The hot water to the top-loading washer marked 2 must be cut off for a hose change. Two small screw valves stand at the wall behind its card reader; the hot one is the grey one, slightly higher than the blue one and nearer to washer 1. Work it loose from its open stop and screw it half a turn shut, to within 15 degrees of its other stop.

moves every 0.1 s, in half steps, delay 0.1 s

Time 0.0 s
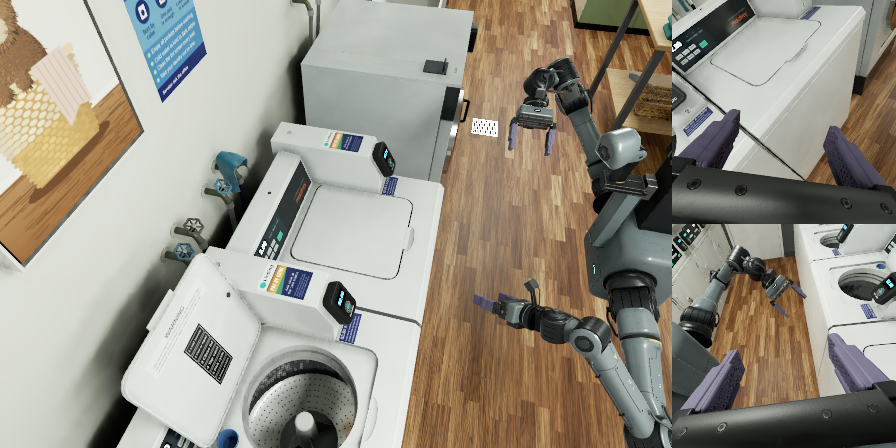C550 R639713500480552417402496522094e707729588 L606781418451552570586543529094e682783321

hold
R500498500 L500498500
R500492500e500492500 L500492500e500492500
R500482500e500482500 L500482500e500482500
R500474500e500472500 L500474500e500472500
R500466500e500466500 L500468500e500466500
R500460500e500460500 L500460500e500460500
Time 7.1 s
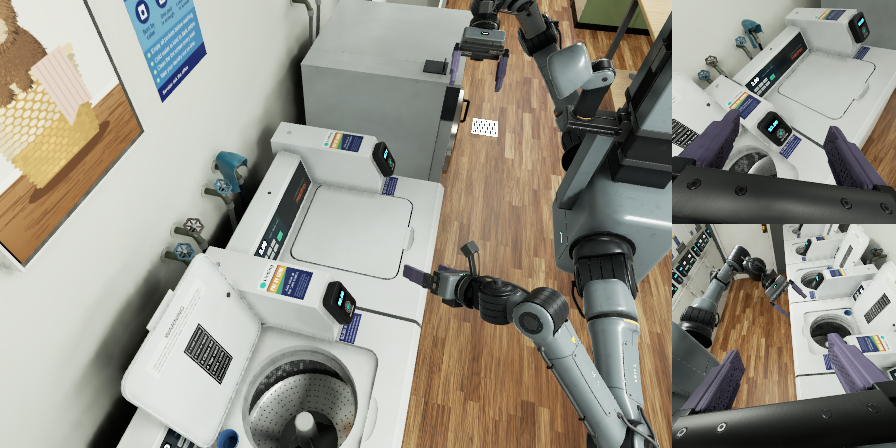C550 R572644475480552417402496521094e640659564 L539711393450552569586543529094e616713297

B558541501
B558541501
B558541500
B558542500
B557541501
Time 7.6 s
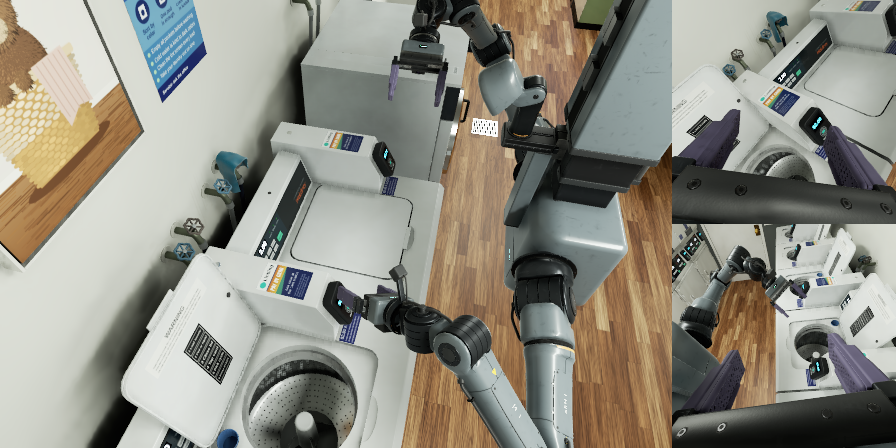C550 R538643463480552417402496521094e609659553 L505711381450552569586543529094e586713286

B555540501
B553538500
B552537500
B550535501
B547533501
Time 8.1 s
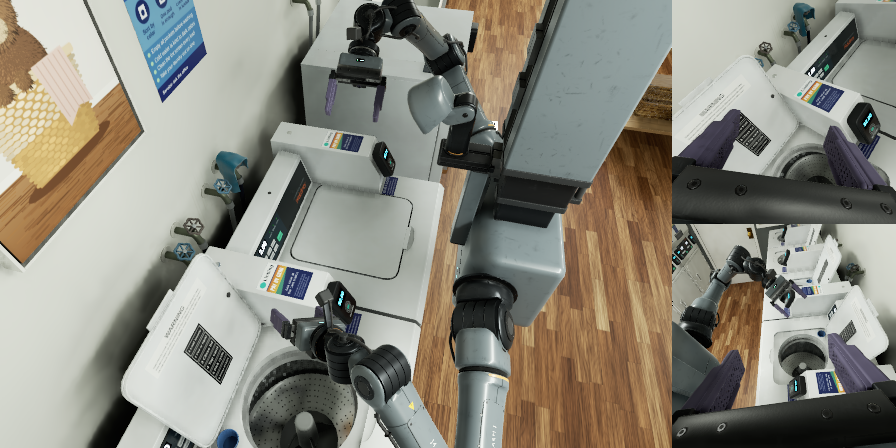C550 R500643449480552417402496521094e567659538 L467711366450552569585543529094e545713271

B543531500
B540529500
B536526500
B532523500
B527519500
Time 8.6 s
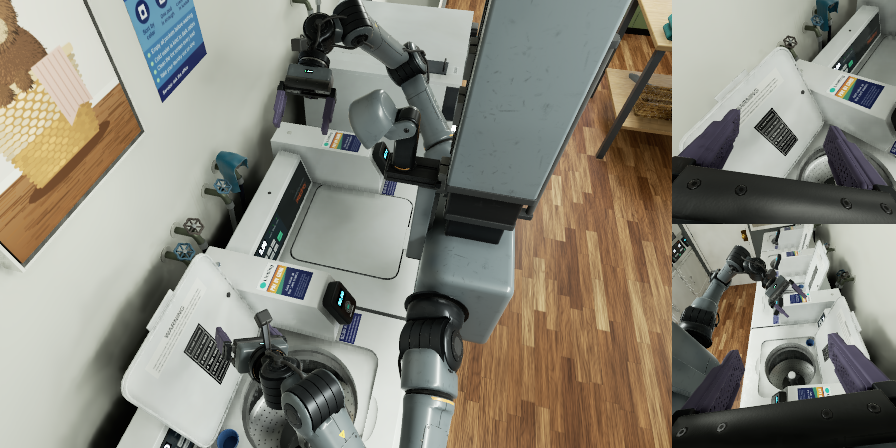C550 R475643439480552417402496521094e542659529 L443711357450552569585543529094e520713262

B523516501
B519513501
B514510500
B509507500
hold
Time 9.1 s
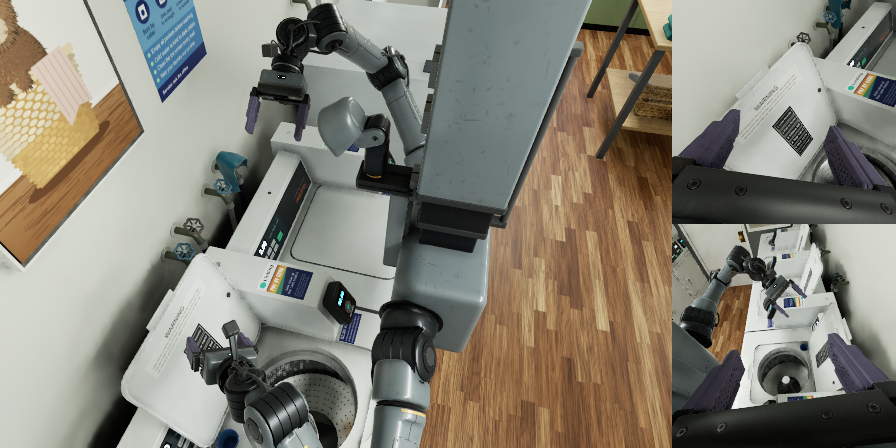C550 R464643436480552417402496521094e532659525 L432711353450552569585543529094e510713258

hold
hold
hold
hold
R488520518503508497500
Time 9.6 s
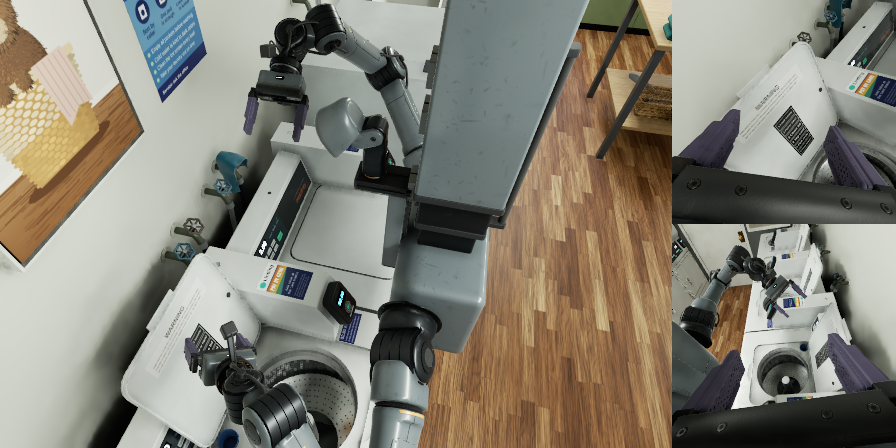C550 R464643435480552417402496521094e531659525 L432711353450552569585543529094e509713257

R475542536507518496500
R462560542509526495500
R447576539511532493497
R440586537512534492500
R439586535512534492496
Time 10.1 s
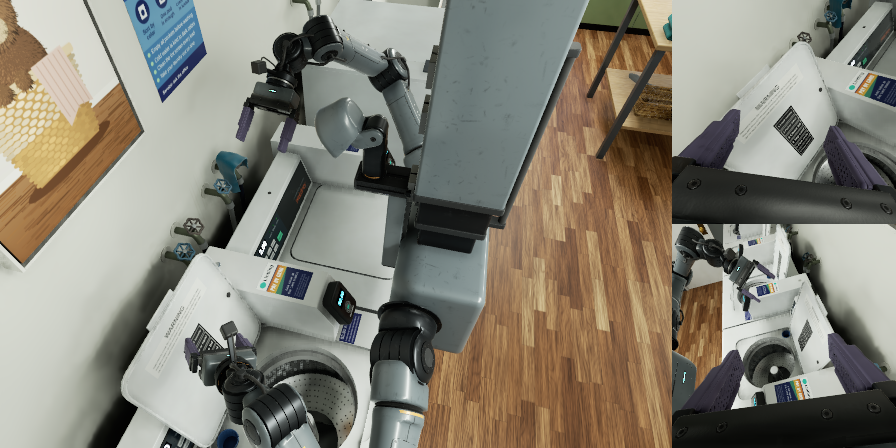C550 R452661446464560429410498544094e533662528 L432711353450552569585543529094e509713257

R439586533512534492500
R438584531512534492500
R439586529512534492500
R439586529512534492497e479500491
R439586527513534494500
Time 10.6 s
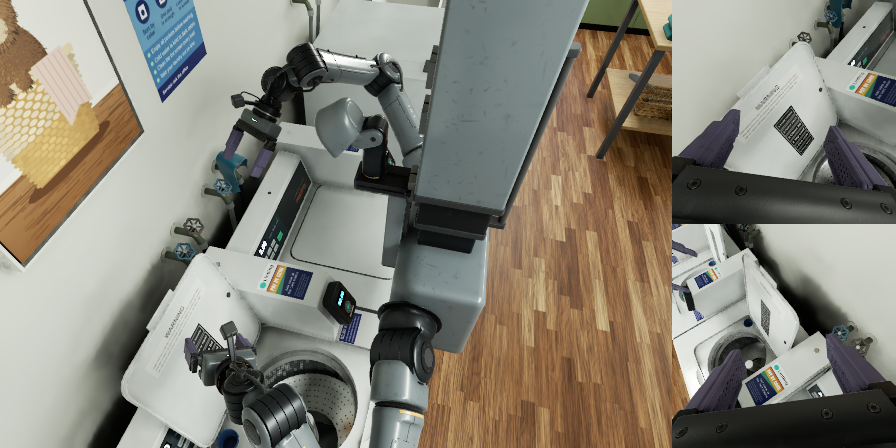C550 R435685454450571451429498570087e528665527 L432711353450552569585543529094e509713257

R439584527513534494500
R441586527512534492500
R441584527512534492500
R441584527512534492500
R441584527512534492497
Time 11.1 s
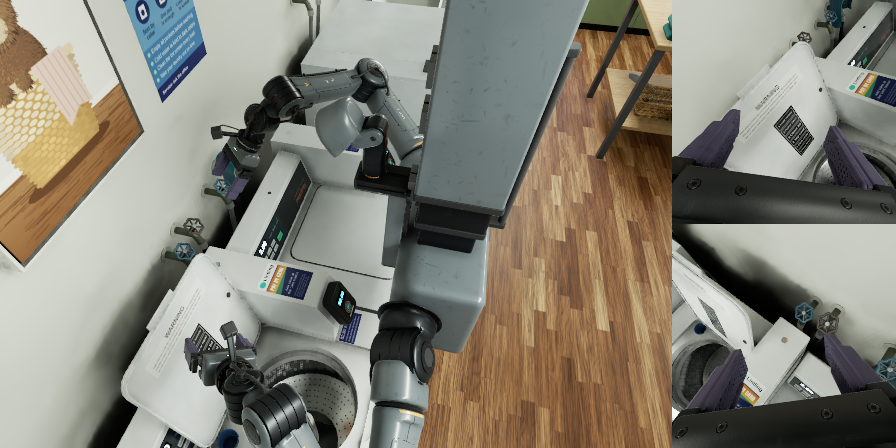C550 R418709462443579478454493589087e516667521 L432711353450552569585543529094e509713257

R441586527513534494500
R441586527513534494496e441508452
R442584524512534492500
R442584524512534492500
R444584522511530495500
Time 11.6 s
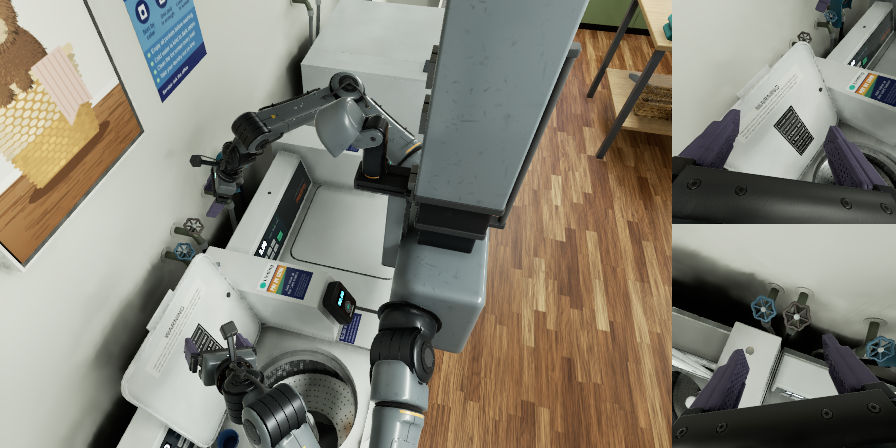C550 R403731469446584503481485597083e503669511 L432711353450552569585543529094e509713257

R445584519507522496500
R448576516504512499500
R454566513502504499497
R465552509
R477536506
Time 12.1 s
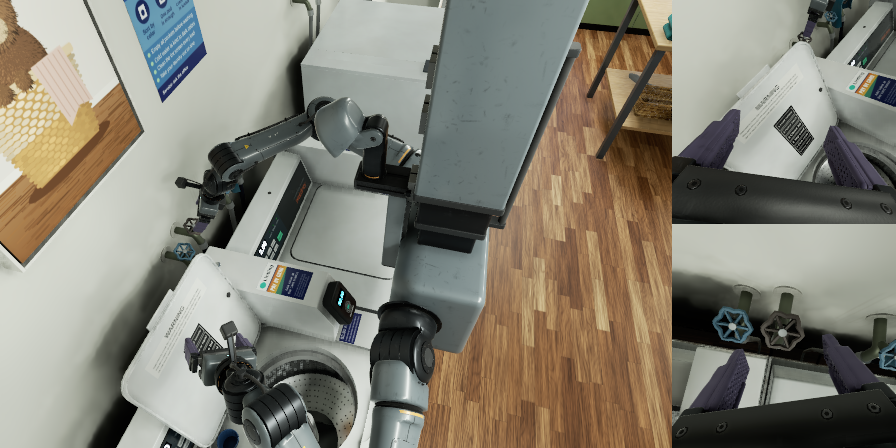C550 R389753474450585515494480598080e488681497 L432711353450552569585543529094e509713257

R486518504
R496506501501500502500
R499500498
hold
hold
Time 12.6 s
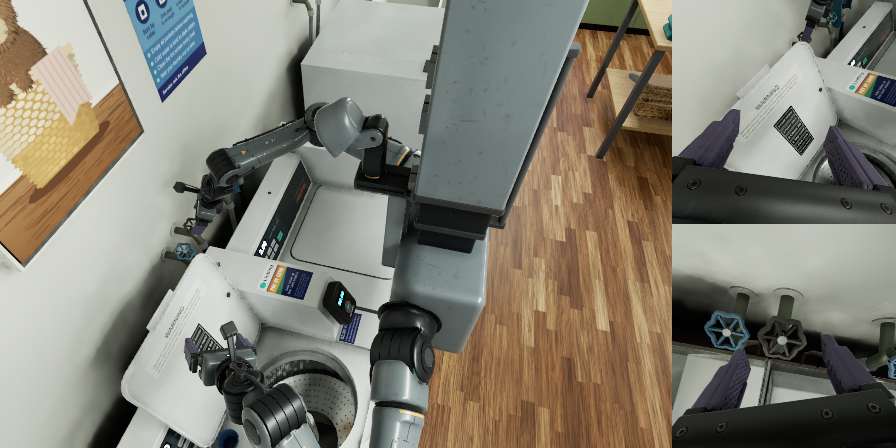C550 R387755474449585515494479598080e488683497 L432711353450552569585543529094e509713257

hold
R490516501
R480532503500500500497
R478540504
R477540506
R481534505
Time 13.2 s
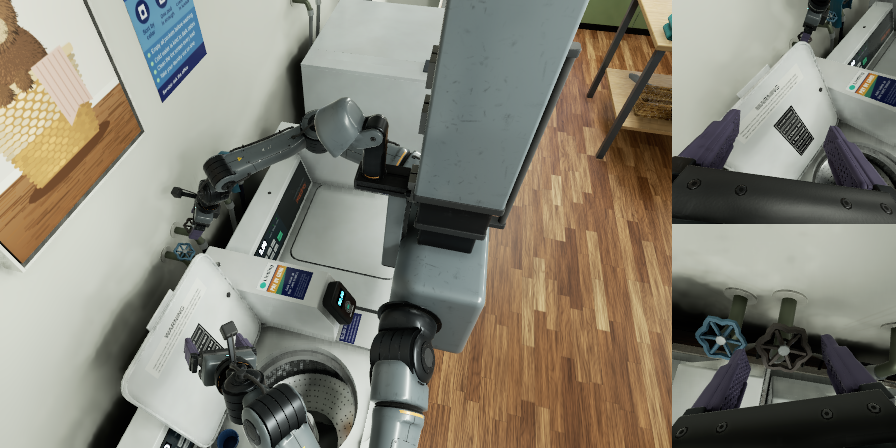C550 R383762475449585515494480598080e485687494 L432711353450552569585543529094e509713257

R486524504
R492510502
R498504501
hold
R500500500500500500460
R500500500500500500460
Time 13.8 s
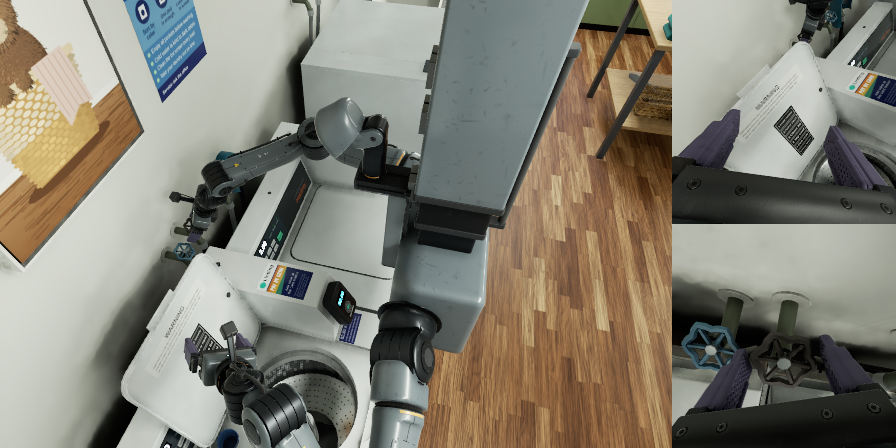C550 R381766476449585515494480598077e483691491 L432711353450552569585543529094e509713257

R500500500500500500460
hold
hold
R500498500500500500460
R500498500500500500460
R500498500500500500490
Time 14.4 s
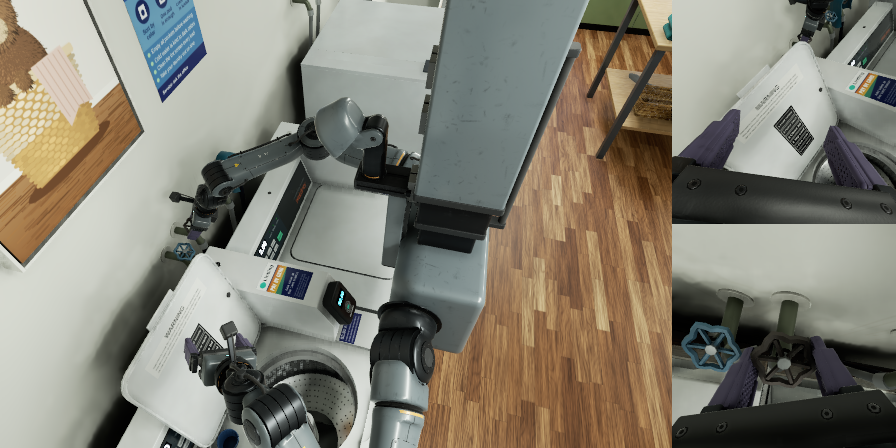C550 R381766476449585515494480598059e483691491 L432711353450552569585543529094e509713257

R500498500498502501490
R500498500494510502490
R500498500486520504500
R500498500479536506500
R500498500469550508500
R500498500459566511500
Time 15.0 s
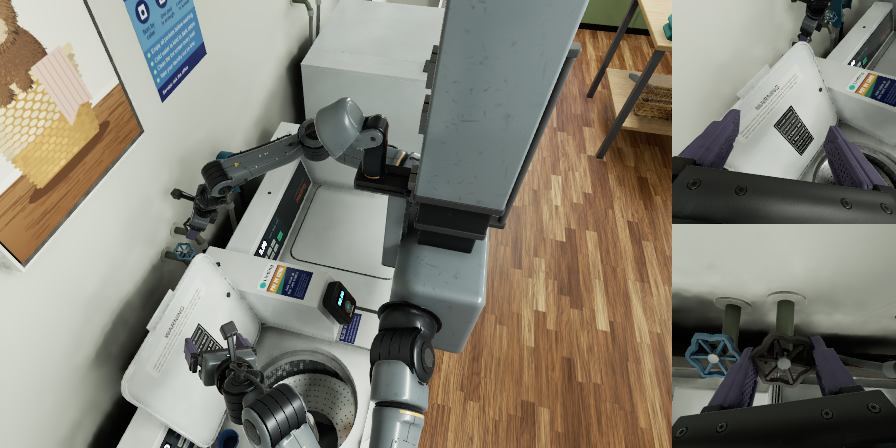C550 R381766476449585515510489599059e483692492 L432711353450552569585543529094e509713257

R500498500452578513500
R498498501450582514500e502522506
R498498501450584516500
R498498501448584516500
R500498500448584516500
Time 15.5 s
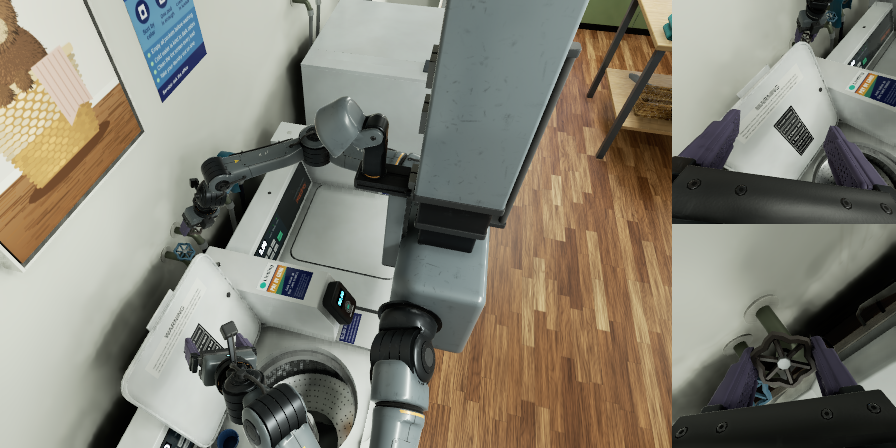C550 R381766476449585515576536555059e483700494 L432711353450552569585543529094e509713257

R500500500450584516500
R498500501450582516500
R498500501450582516500
R500500500448584516500e503522503
R500500500448584516500
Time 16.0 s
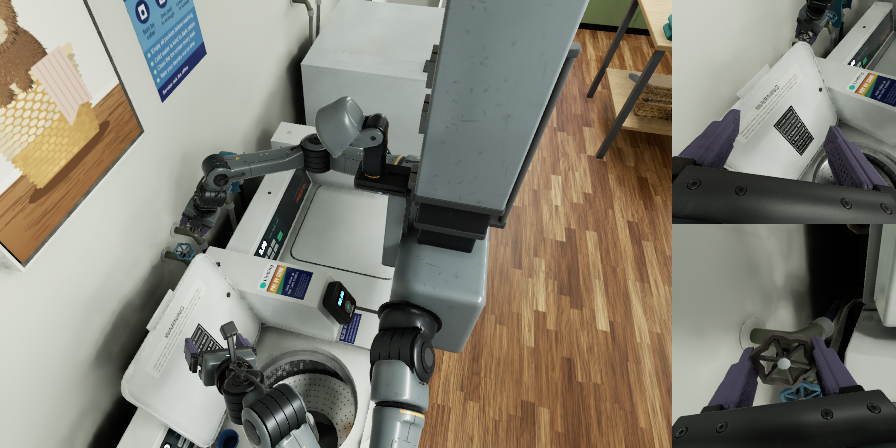C550 R381766476449585515581553474059e484706494 L432711353450552569585543529094e509713257

R500500500450582516500
R500500500456574514500
R500500500461564511500
R500500500469552508500
R500500500477540506500
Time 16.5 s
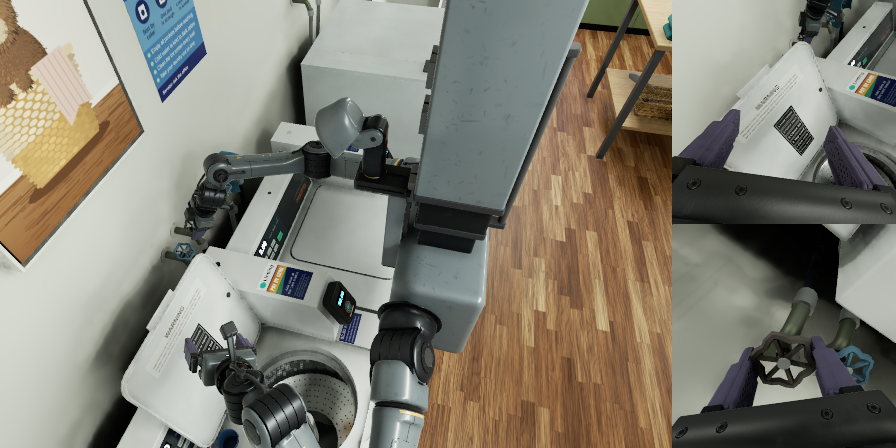C550 R381766476449585515530533410059e484712494 L432711353450552569585543529094e509713257

R501500502483528505500
R501500502490518503500
R500500500494508502500
hold
hold
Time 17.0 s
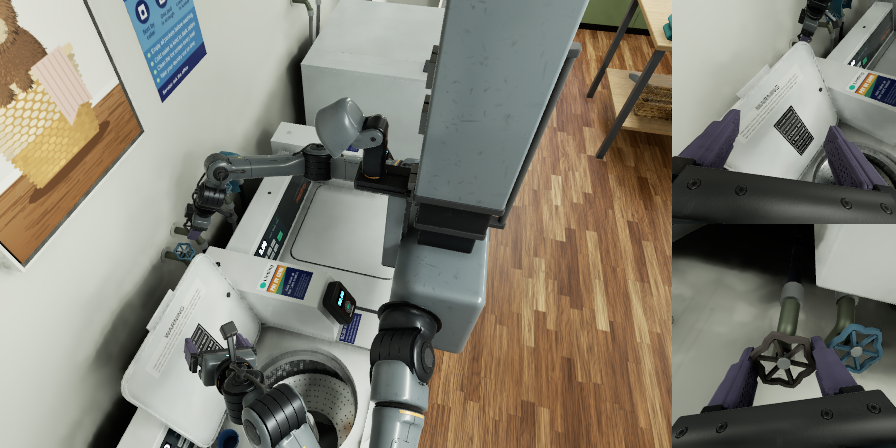C550 R381766476449585514506520402059e484715493 L432711353450552569585543529094e509713257

hold
R501500502500500500517
hold
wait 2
R499500498
hold
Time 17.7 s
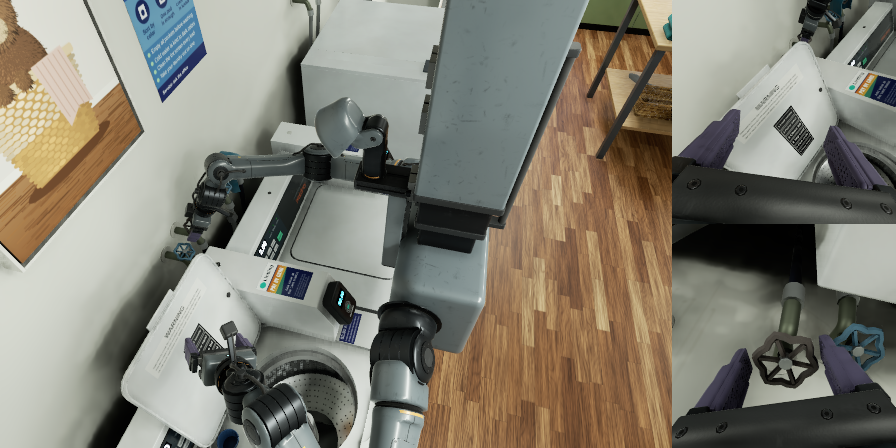C550 R381766476449585515506520402076e484715493 L432711353450552569585543529094e509713257

R503494497
R510482497
R517468495500500500514
R527454493
R533442491e506470523
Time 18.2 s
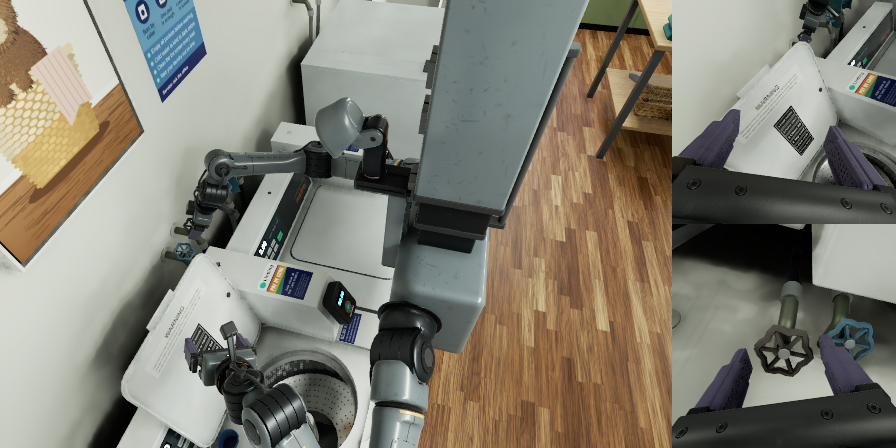C550 R384761475449585514506520402076e485714495 L432711353450552569585543529094e509713257

R539436491e507454527
R541430489500500500500e509432526
R540428487e515410525
R539436489e515412519
R535450492e516430512
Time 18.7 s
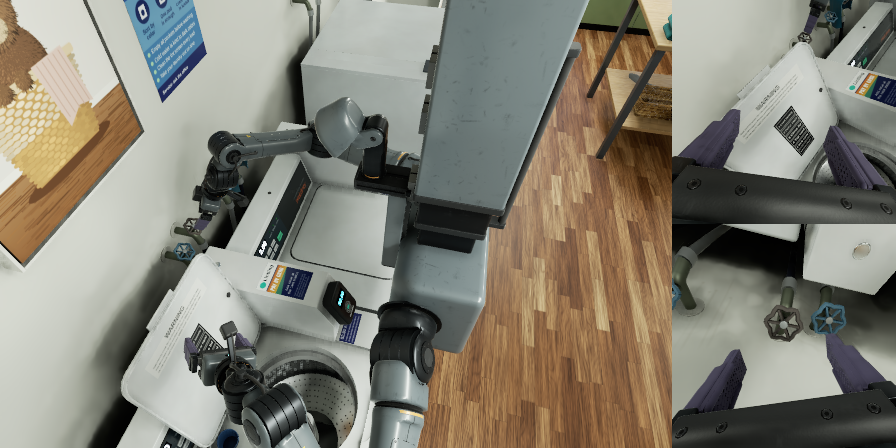C550 R394743472448584515506521402090e488698502 L432711353450552569585543529094e509713257

R523466494e512452507
R510486497
hold
hold
hold
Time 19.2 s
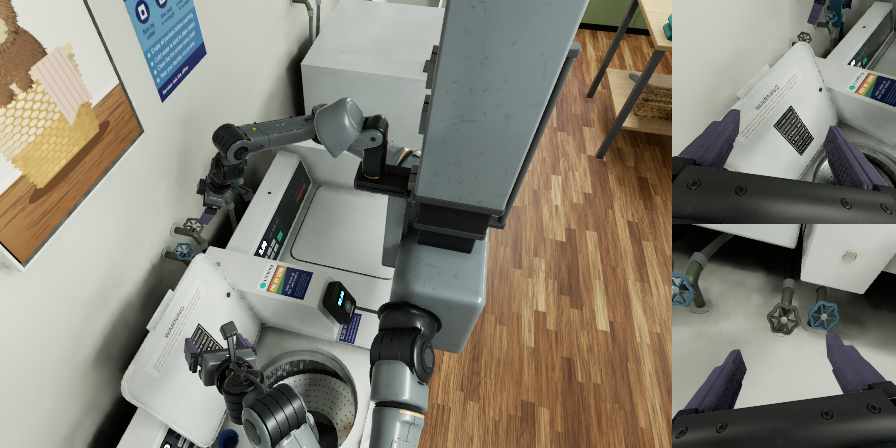C550 R398737471449585514506520402090e491688504 L432711353450552569585543529094e509713257

hold
hold
hold
hold
hold
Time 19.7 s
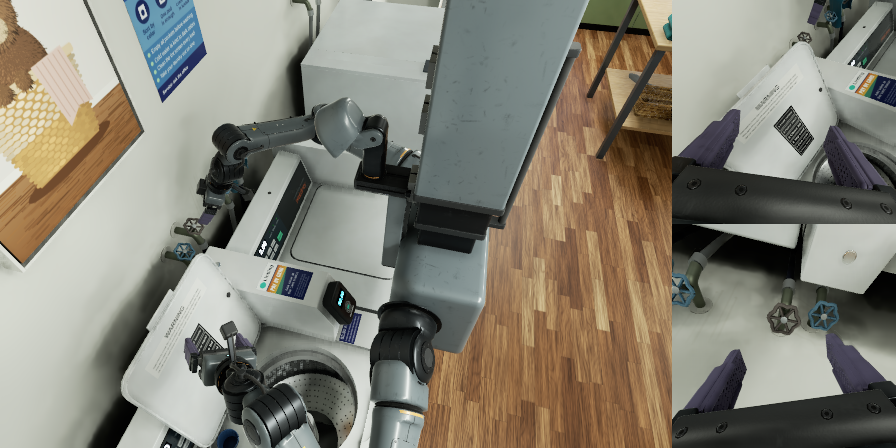C550 R398737471449585514506520402090e491688504 L432711353450552569585543529094e509713257

done
